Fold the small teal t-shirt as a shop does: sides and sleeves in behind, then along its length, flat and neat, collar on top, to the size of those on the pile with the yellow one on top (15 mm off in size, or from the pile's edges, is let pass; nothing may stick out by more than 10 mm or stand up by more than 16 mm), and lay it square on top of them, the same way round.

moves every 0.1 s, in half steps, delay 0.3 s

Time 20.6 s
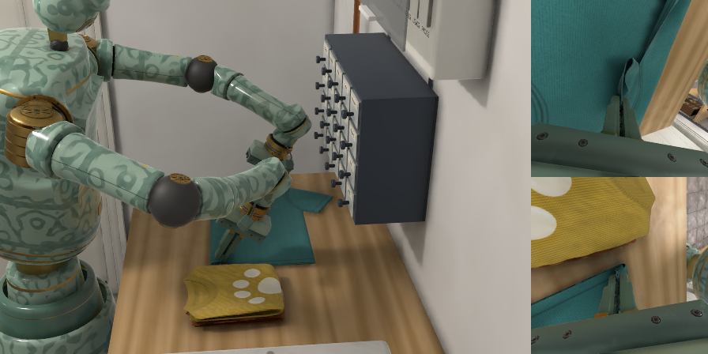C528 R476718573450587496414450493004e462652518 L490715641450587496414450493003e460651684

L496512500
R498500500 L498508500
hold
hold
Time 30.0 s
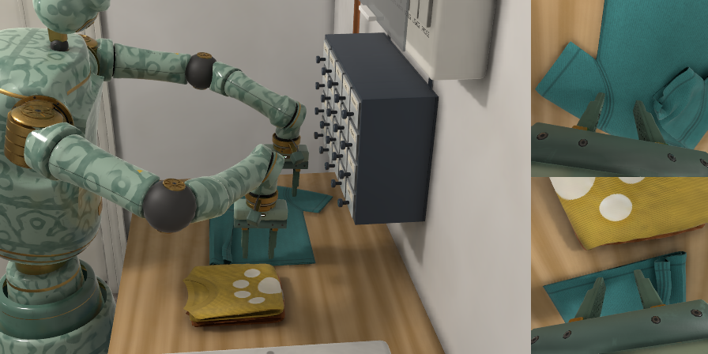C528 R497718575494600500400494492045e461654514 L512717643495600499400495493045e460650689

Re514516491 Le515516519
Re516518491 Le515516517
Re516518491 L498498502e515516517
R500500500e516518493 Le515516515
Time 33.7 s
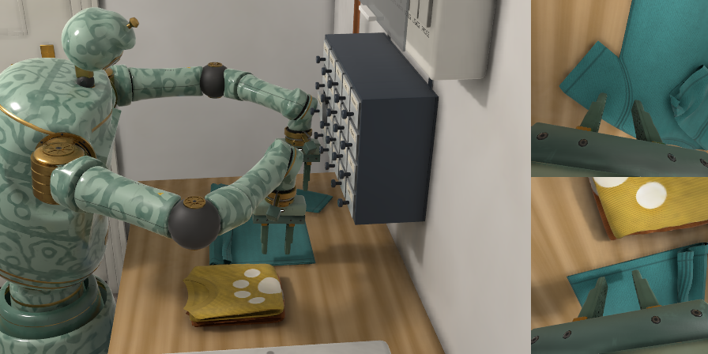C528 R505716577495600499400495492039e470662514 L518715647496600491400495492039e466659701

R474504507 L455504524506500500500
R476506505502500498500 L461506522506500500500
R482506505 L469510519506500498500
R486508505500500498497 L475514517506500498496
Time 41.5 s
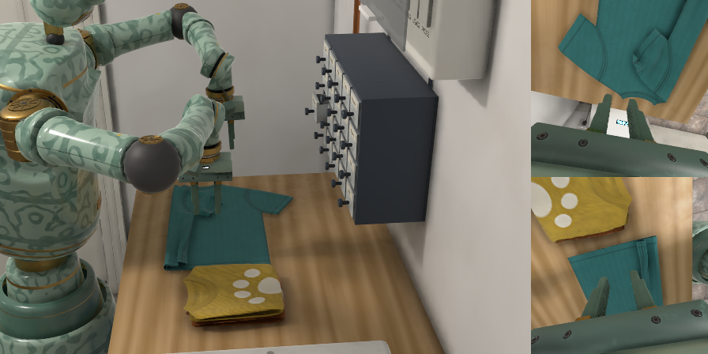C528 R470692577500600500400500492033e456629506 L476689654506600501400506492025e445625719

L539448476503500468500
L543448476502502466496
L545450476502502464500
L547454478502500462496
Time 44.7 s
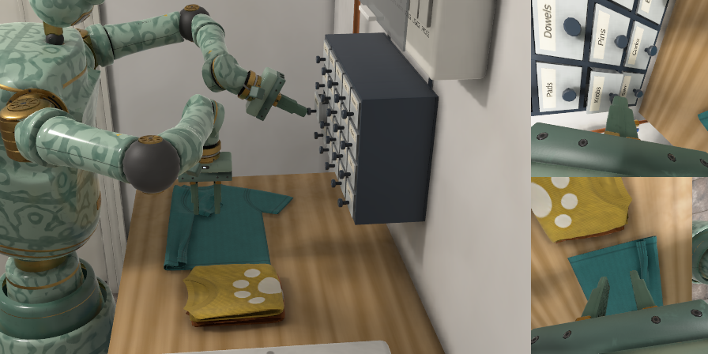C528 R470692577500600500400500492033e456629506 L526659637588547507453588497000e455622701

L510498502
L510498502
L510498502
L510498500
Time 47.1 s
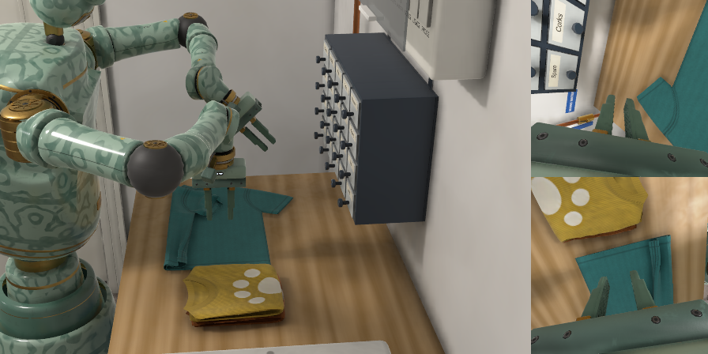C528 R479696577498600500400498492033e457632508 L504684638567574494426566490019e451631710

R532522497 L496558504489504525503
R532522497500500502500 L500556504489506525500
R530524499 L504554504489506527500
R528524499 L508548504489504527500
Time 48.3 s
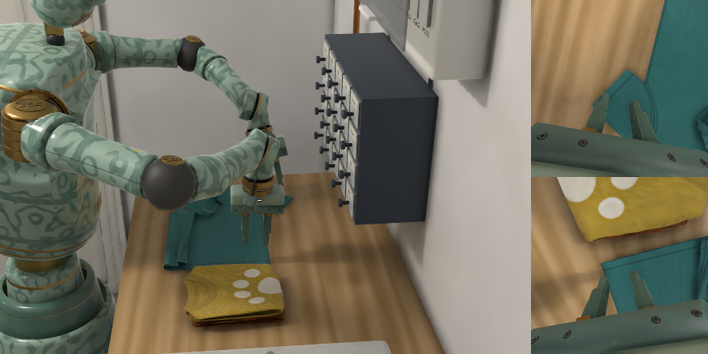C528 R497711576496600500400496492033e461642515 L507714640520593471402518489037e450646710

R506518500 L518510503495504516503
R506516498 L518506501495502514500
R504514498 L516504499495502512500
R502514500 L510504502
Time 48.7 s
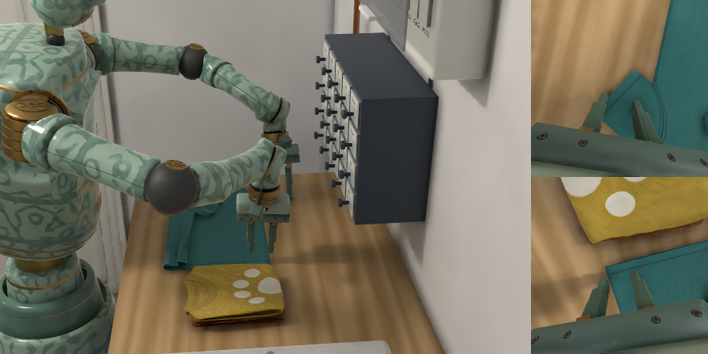C528 R499716576495600500400495492033e461645517 L511717641507593465400504491040e452649705

R500512500 L502508500
R500512500 L500510500
R500512500 L502512500
R498514500 L502512502
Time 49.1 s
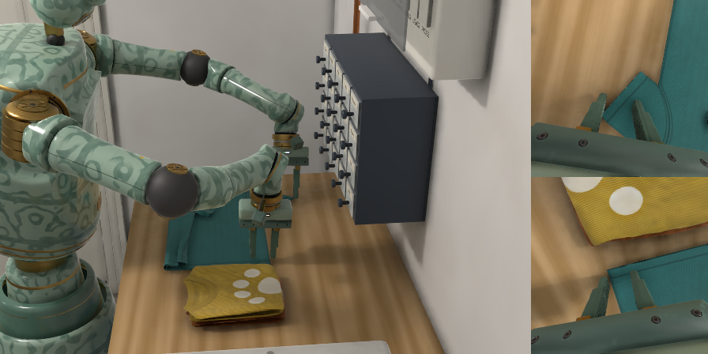C528 R500719576495600500400495492033e461648518 L514719641499593462400496493040e454652698

R498512500 L502510500
R498506500 L500504500
hold
R500502500
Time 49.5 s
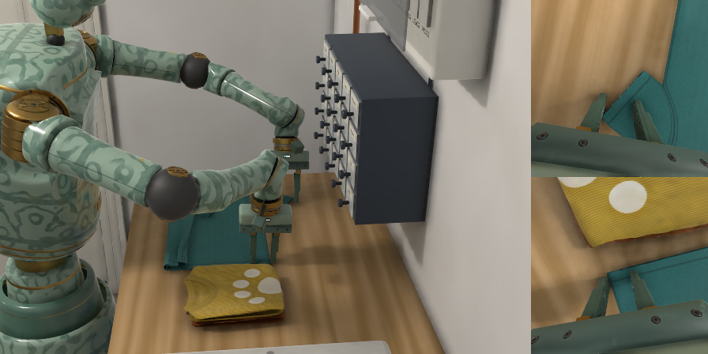C528 R500722576495600500400495492033e461649518 L515721641500593462400497492040e454653698

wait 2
R496502500 L496504500
R494502500500500500494 L494504500500500500494
R492502498 L492504500
R492502498500500500495 L490504500500500500494
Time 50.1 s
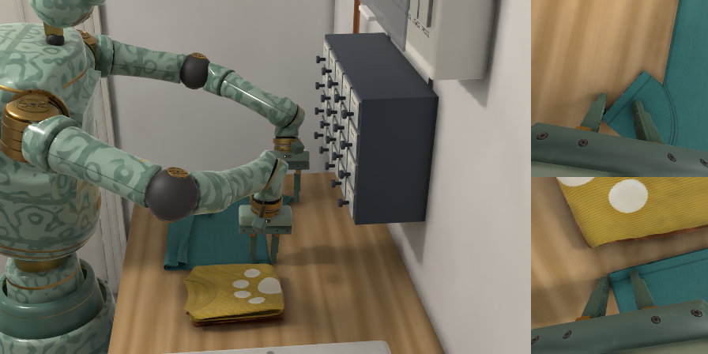C528 R500722576495600500400495492033e461649518 L515721641500593462400497492040e454653697

R492502498 L490504498
R494502500500500500496 L492504498502500500494
R492502498 L490504500
R492502498500500500495 L490504500500500500494
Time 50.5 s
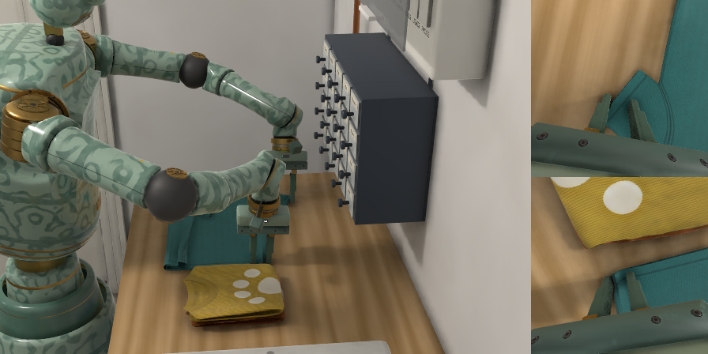C528 R499722576495600500400495492022e461649518 L513721641500592462400497492028e454653699

R492502500 L490504500
R494502500500500500496 L492504498500500500495
R492502498 L490504498
R494504498500500500497 L490504500500500500496
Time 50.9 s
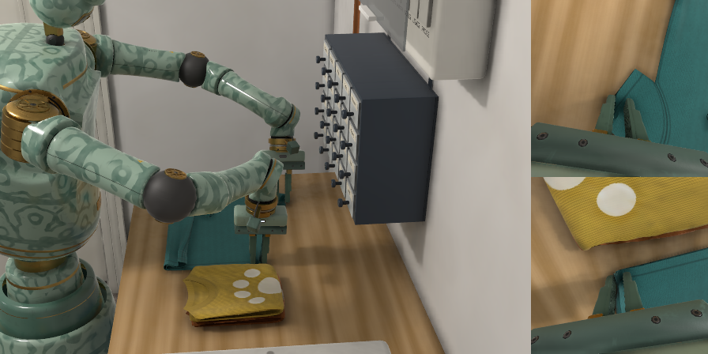C528 R497722576496600500400495492013e461649517 L512721641500593462400497492016e454653700

R492504498 L490504500
L492504500500500500503
R494504500
hold
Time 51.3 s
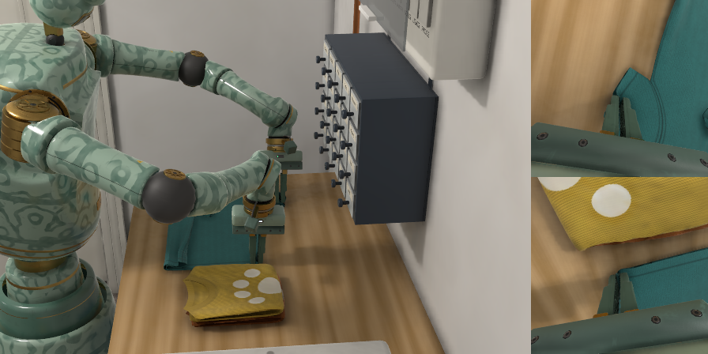C528 R496722576496600500400496492005e460649516 L510721641500592462400497492004e453653701

L496504500
L496504500502500502495e502494498
Le502494496
L498504498500500500500
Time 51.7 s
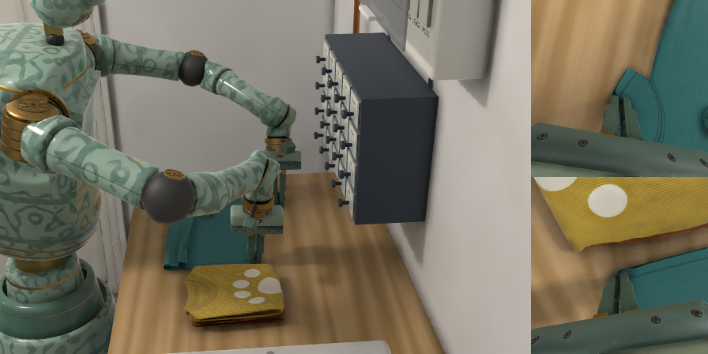C528 R496722576496600500400496492005e460649516 L510721641500592462400497492005e453653702

hold
hold
hold
hold
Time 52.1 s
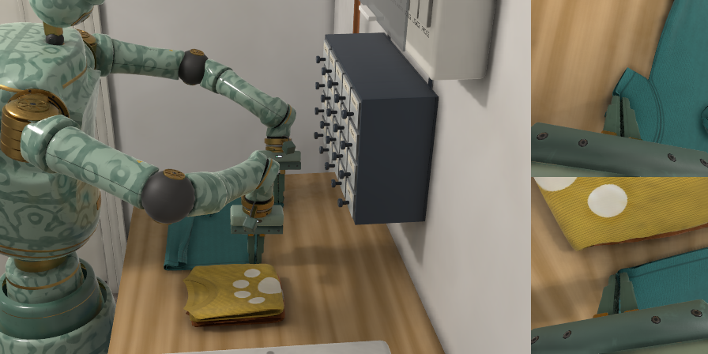C528 R496722576496600500400496492005e460649516 L509721641500593462400497492002e453652702

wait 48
R498496498500500498500 L496490500502500496500
R498490498502500496500 L494476500504500492500
R496486498502500494500 L494468500504500490500
R496486500500500492500 L492466498504500492500
R496488500500500492500 L490466498504500492500
R496490500502500492500 L486468501504500492500
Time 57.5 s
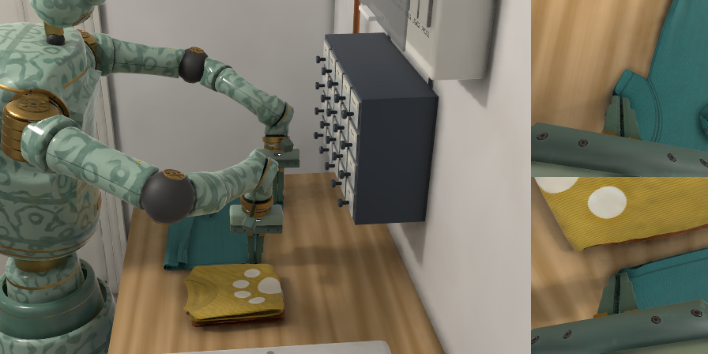C528 R495721575497600500400497492005e459648514 L509718641504593464400501492002e452650705

R494488500502500492500 L482466499504500490500
R492488500500500492500 L478466499504500490500
R492488498500500490500 L476466499506502492500
R492490498502500490500 L476470499506500494500
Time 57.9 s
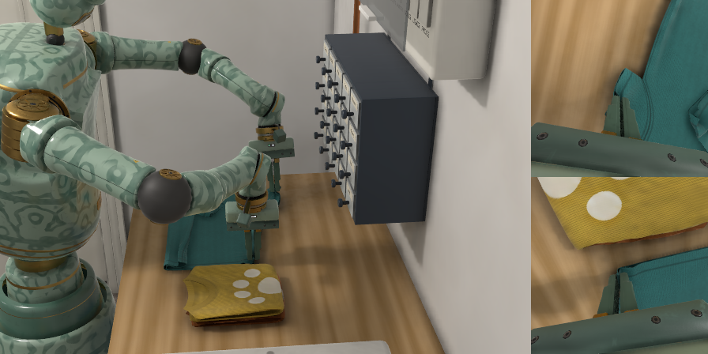C528 R495719576503600501400503492005e459647513 L507712640509594466401507492002e451646708

R496492500 L484480499504500496500
R498496500 L492494500500500498500
hold
L500500500
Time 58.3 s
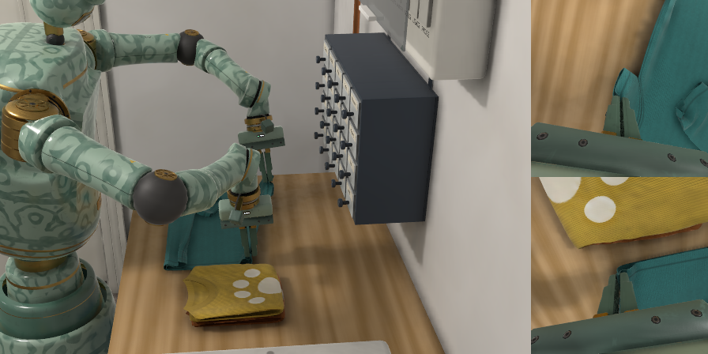C528 R493717575509600501401509492005e457646510 L502705640515594469401514492002e450641712

hold
hold
hold
L500498498
L500498498
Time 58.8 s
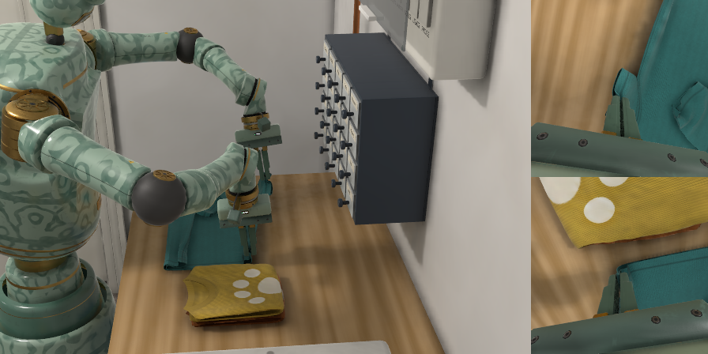C528 R493716575510599501401510492005e457646510 L502704640516594469401514492002e449641713

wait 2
R494496500500500496500 L486488499502500496500e498484506
R490492500500500490500 L470478499504500492500
R488488499501500488500 L460474498506500490500
R486490499502500490500 L460476498506500492500
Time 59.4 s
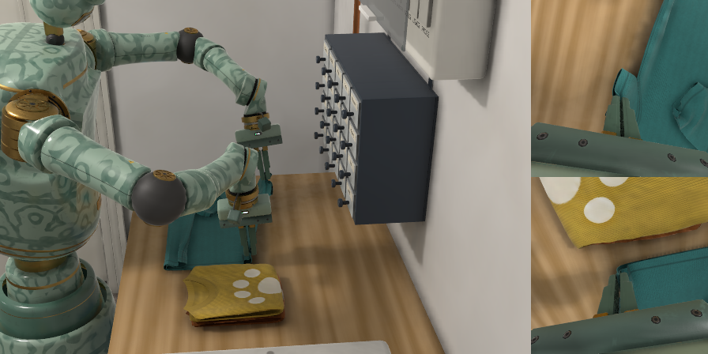C528 R493716575510600501401510492005e457646510 L502704640516594469401514492002e450641713

R486492499500500490500 L458480498506500492500
R486494499500500490500 L456484498506498492500
R486494499501500488500 L454488498506498492500
R484496499501500488500 L454494496506500492500
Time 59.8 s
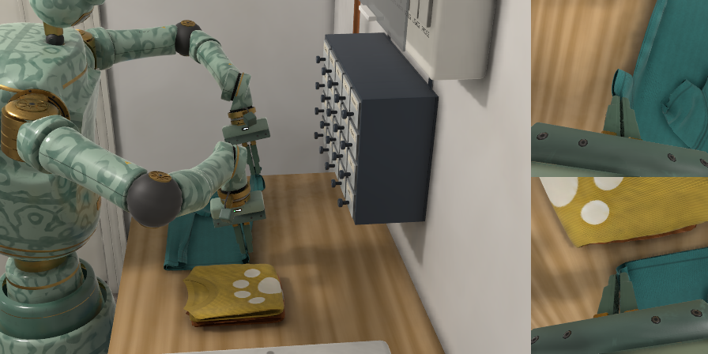C528 R491715575517599502402517492005e455646507 L495700639522594473403521493002e448636716

R484498499500500490500 L454500496506500492500
R484498499500500490500 L454502498506498492500
R484500499500500490500 L454506498504498492500
R484500499502500490500 L456510498504500492500
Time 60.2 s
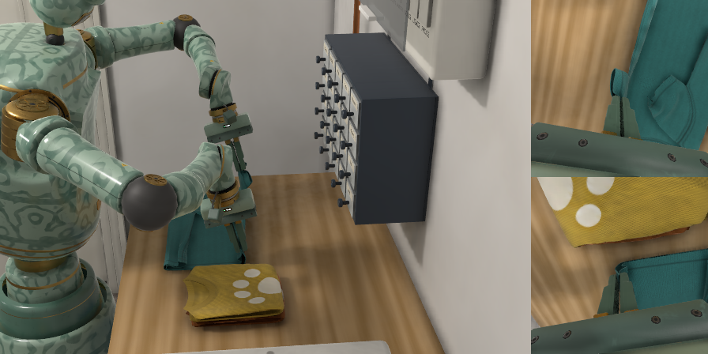C528 R488713575525597503404525492005e454646505 L485697639528593477404527493002e446633718

R486502499501500488500 L458514496506500492500
R486504499501500488500e494502494 L460516496506498492500
R486504499500500490500 L462520498506498494500
R486504499500500490500 L464524498504498494500
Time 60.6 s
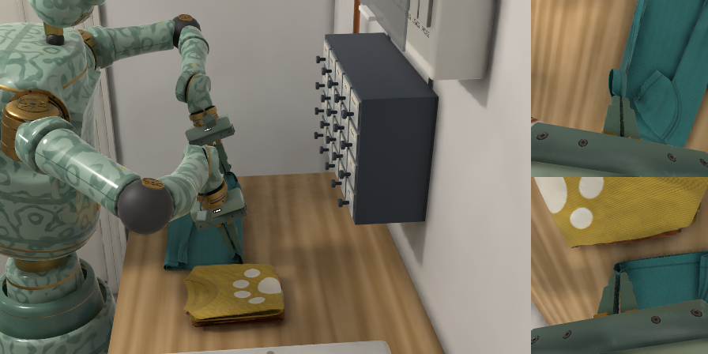C528 R485714575533594503406533492005e451647503 L475699638535591480406535493002e446634718

R488506499500500490500 L468526497504498494500
R490508498502500492500 L472526499506498494500
R490508500502500492500 L474528499506500494500
R490506500502500492500 L478528499504500494500
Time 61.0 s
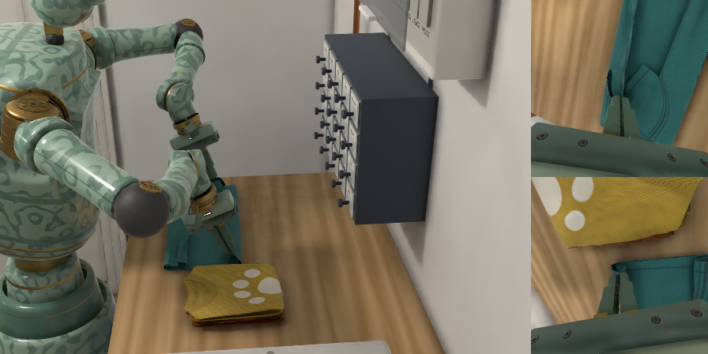C528 R482715574540591503409540492005e450649502 L467704638540590484408539493002e448637716

R490506500500500492500 L482528499502498494500
R492506498500500492500 L484528499504498494500
R494508498500500492500 L486526499504498494500
R494508498502500494500 L490524498
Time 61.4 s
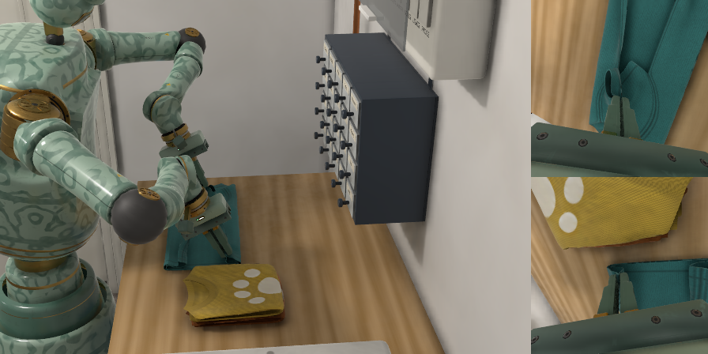C528 R480716574545589504411545493004e449650501 L463709637544589487410543494002e449641713

L494514500
R498500500500500498500 L496504500500500498500
hold
hold
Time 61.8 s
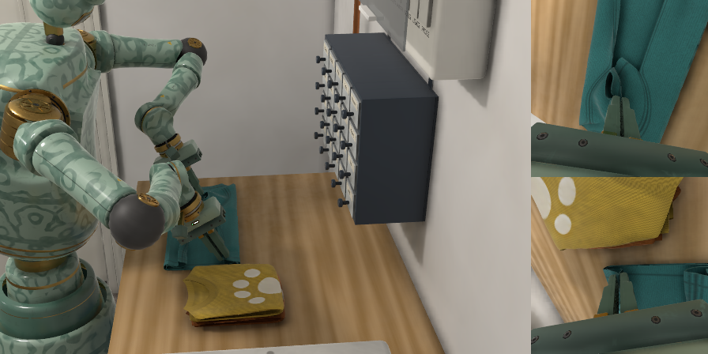C528 R479718574550587504414550493004e448653501 L460715637547588489412547493002e450647710

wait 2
L500500502
hold
L500500502
hold
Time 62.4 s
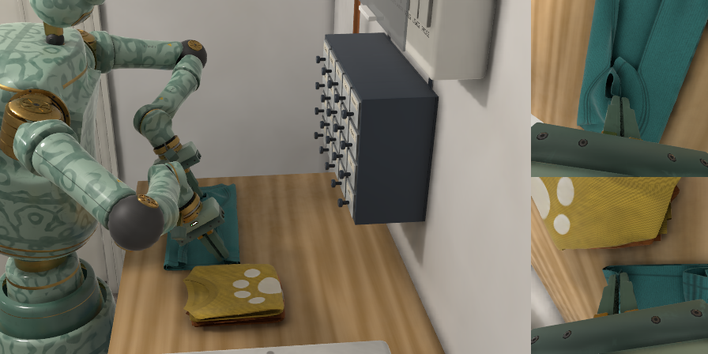C528 R479718574550586504414550493004e448653501 L460715637548587489412547493002e450648710

hold
L500500500
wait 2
L494498500504498502500
R496500500 L490498500506498502500
R494500498 L490500500506498502500e513490479
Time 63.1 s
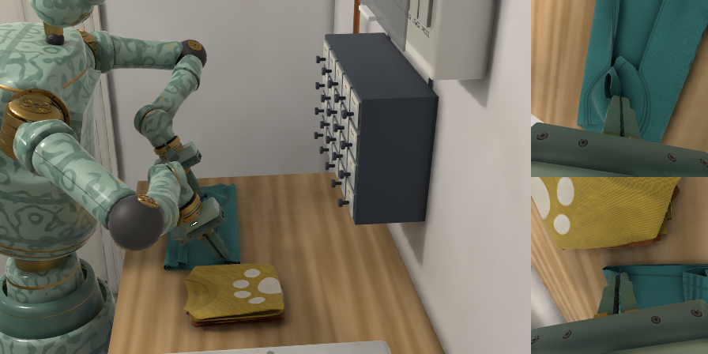C528 R479718574550586504414550493004e448653501 L460716637548587489412547493002e450648711

R494500498 L490500500508496502500e515492479
R494498500 L490500502508496502500e511494479
R494498500 L490500500506496502500
R494500500 L488500501506496502500
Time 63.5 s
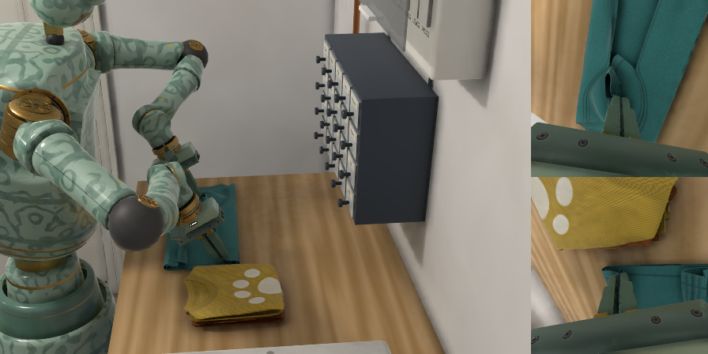C528 R478718574550586504414550493004e448653501 L459716637547588493412546494002e451647708

L488500501508496504500
R496500498 L490498500508496504500
R494498500 L490498500506496502500
hold
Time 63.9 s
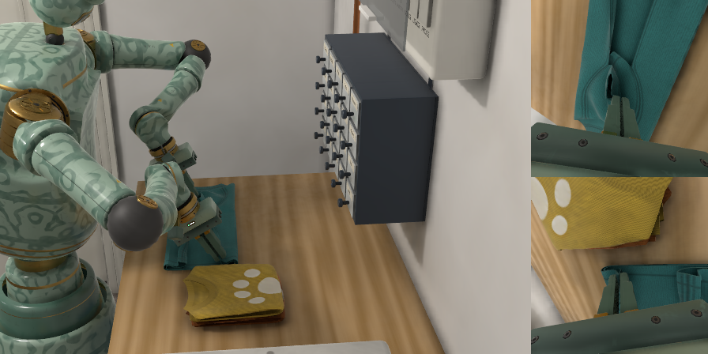C528 R477718574550586504414550493004e448653501 L457716638546589498411545493002e453646704

R498500500
hold
hold
hold
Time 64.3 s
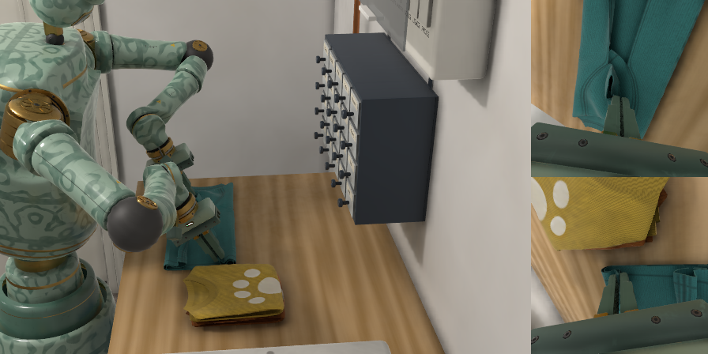C528 R476718574550586504414550493004e448654501 L455716638544590503411544493002e455645700

hold
R496496500500500502505 L496498500500500502510
R494494500500500502513 L494498500500500502516
R492494500500500502500 L494496500
R492496500500500502509 L494496500500500502509
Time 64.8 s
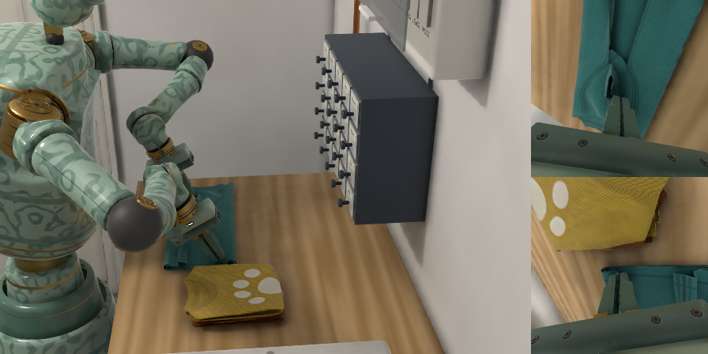C528 R476718574550587504414550493009e448653500 L455716638543590503410544493007e455645700

R492496498500500504500 L494494498
R492494498498500504509 L494494498500500502509
R492494500 L494496500
R492494500500500502509 L494496500500500502509
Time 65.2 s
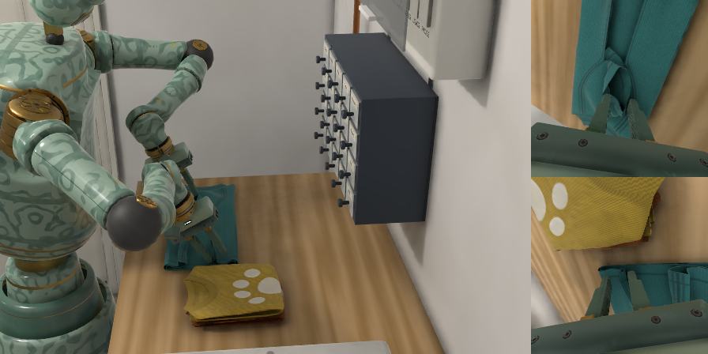C528 R475717574548588505413548493026e448653500 L453715638542591503410542493027e455644700

R492496500 L494496500
R492496500500500502500 L494494498500500502500
hold
L498498500
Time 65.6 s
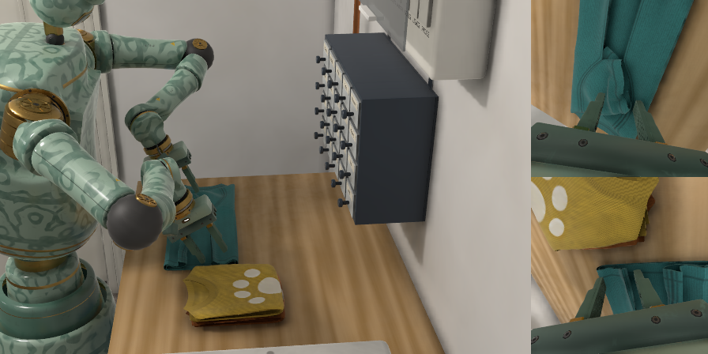C528 R473716574547588504412547493044e448652500 L452714637541591503409541493045e456644700

R500498500
hold
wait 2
R500494500498492502500 L500496500498496500500
R502490500498484504500 L500492500496490502500
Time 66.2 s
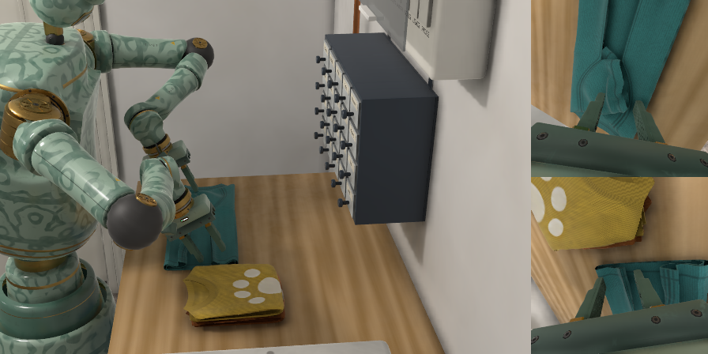C528 R472716574546589504412546493044e448652500 L452714637541591503409541493045e456643699

R502488502498480506500 L500488498496486502500
R500488502496478508500 L502488498496484502500
R502486502496474508500 L502488498494482504500
R502486502496472508497 L504488498494480504497
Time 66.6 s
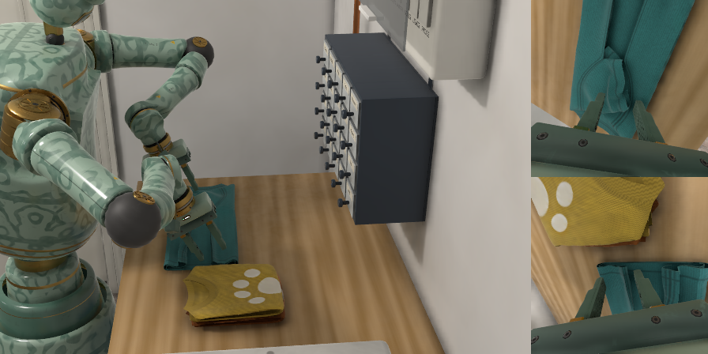C528 R473715574544590506412544486044e448651499 L452713637540592504409540488045e456643700

R502486502494470508500 L504488494494478504500
R502486502494468508500 L504488492494478504500
R504486504494466508500 L502488492492476504500
R504486504496466510500 L504488492492476504500
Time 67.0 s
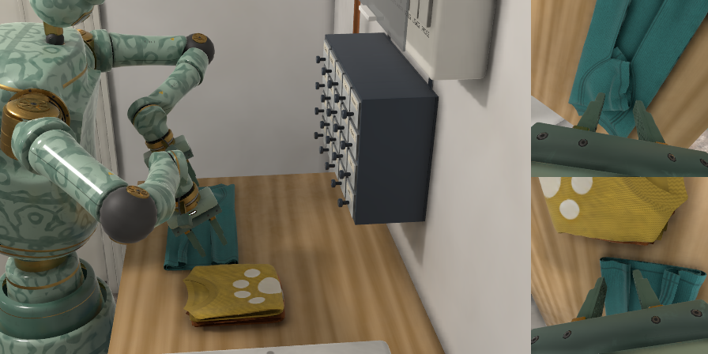C528 R473712574536593512414538465041e446646497 L453710636536593506411536472042e456640699

R504486502494464510500 L506488490492476504500
R504488500494464510500 L505488486492476506500
R504490502494462510500 L503490484492474506500
R504490502494462510497 L505492484492472504497
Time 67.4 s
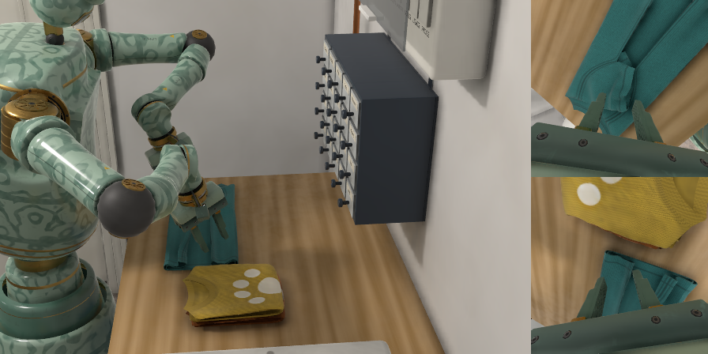C528 R474709575528595516422532445041e446643496 L454708635532594506415532457042e457638698

R504492504494462510500 L505492482492474504500
R506492502494462510500 L505492480492474504500
R506494502494462510500 L505494478492474504500
R506496502494462510500 L507494478492474504500
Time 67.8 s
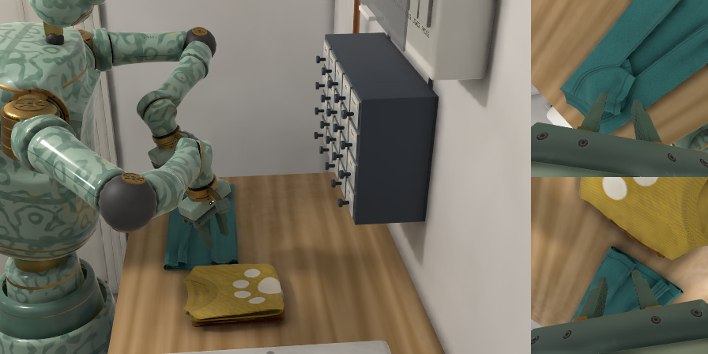C528 R475707575516597517438524425038e447641496 L455706632527596507424526440039e458636696

R506498502494464510500 L505496476492476506500
R504498502494464510500e517492517 L507496476492476506500
R506498502494466508500 L507498476492476504500
R506500502494466508500 L507498476492478504497e503510488
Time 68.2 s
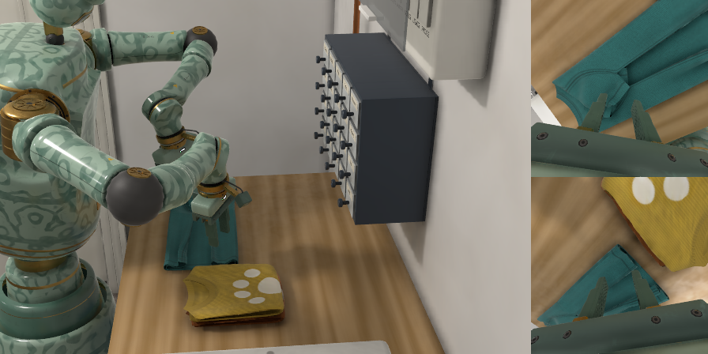C528 R477706575504599516460516410038e449639499 L456705627522597506436519425039e459634692

R506502500494470508500 L505500476492480504497
R506502500496472508500 L505500476494480502500
R504502500496474506500 L505500476494482502500
R502502500496474506497 L503500478494484502500
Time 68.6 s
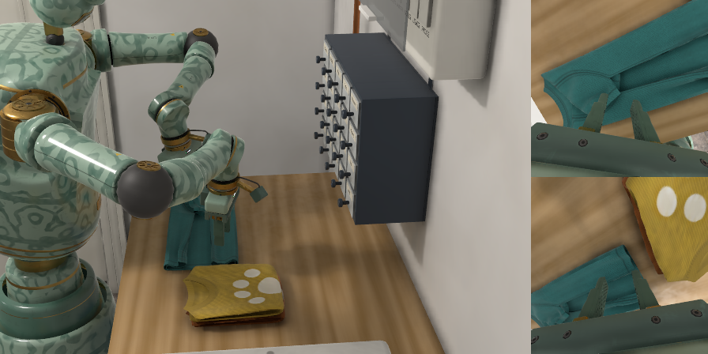C528 R478707576494599511483510402038e453639503 L458705622518598504449512415036e460635689

R504502502496478506500 L503500482494484504500
R504502502496482504500 L503500484496488502500
R502502500498490502500 L504500490498492500500
L500500496
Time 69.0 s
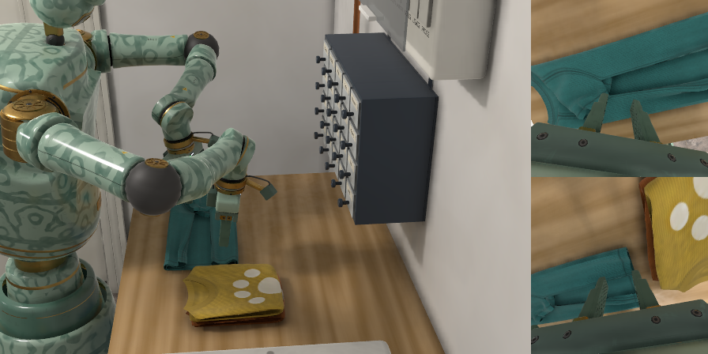C528 R479707576487599507502507400035e456639506 L459705617515599502461508408036e460636686

L498500500500500500500
hold
hold
L500498500
hold
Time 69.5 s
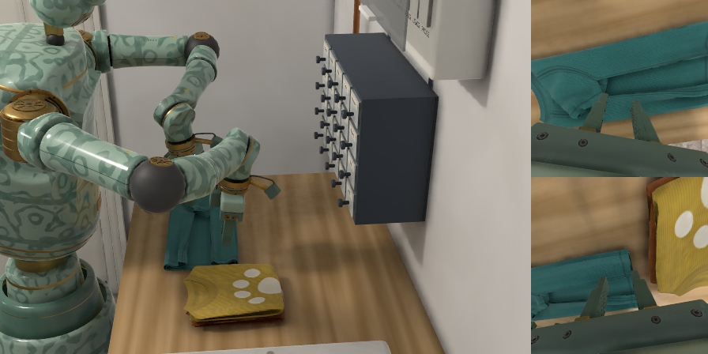C528 R480708576485599505508506400035e457639508 L459705615514599501465506406036e461636684

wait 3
R500500504 B499498500
R502500510 B498496500
R503498512 B497494500
R505498516 B497492500
R507498520 B496491500
R509500522 B495489500
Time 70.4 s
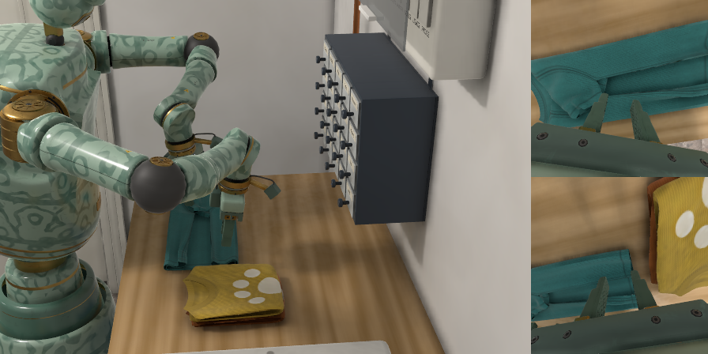C528 R480708576485599505508506400035e458640508 L459705614514599501465506406036e460636682

R509500524 B494488500
R509498528 B494487500
R509498530 B494486500
R509498532 B494485500
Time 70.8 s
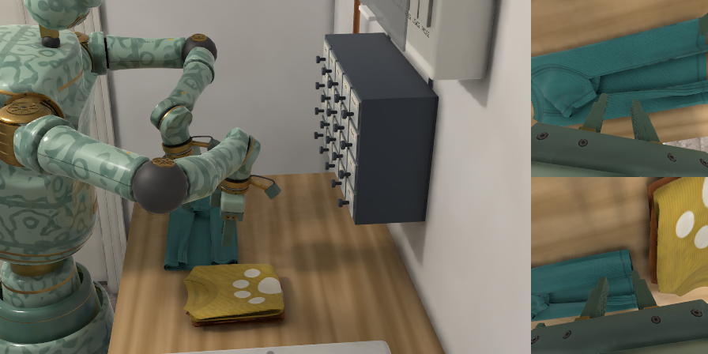C528 R480708576485599504508506400035e458640508 L458705610514599501465506406036e459636679

R509500530 B493485500
R509500530 B493485499
R509498530 B493486500
R509498528 B494486500
